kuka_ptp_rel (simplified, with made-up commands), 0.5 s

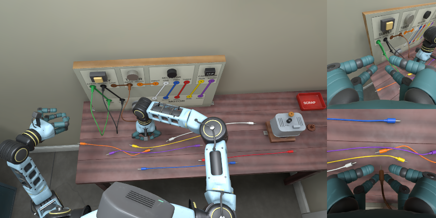R joints 93 12 -107 77 106 -80 -30, 461 -15 886, -18 -1 -98, -4 100 0, 25, tips 19 -21 109, 19 21 110, -19 11 132, -19 -11 132. L joints 18 27 29 134 66 -96 79, 474 293 1139, 79 -45 -42, -50 -87 0, 25, tips 19 20 109, 19 -21 109, -19 -17 131, -19 16 131. Torso joints 688. Base. Camera 30 -68 1996, 46 -3 -89, -6 -100 0

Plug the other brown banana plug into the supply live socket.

R: PTP_REL {A1 1.60, A2 -1.08, A3 0.62, A4 -3.31, A5 2.59, A6 1.19, A7 17.30}
R: GRIP(25.1)
L: PTP_REL {A1 -0.06, A2 -0.04, A3 0.02, A4 0.02, A5 -0.01, A6 0.02, A7 -0.04}
L: GRIP(25.2)
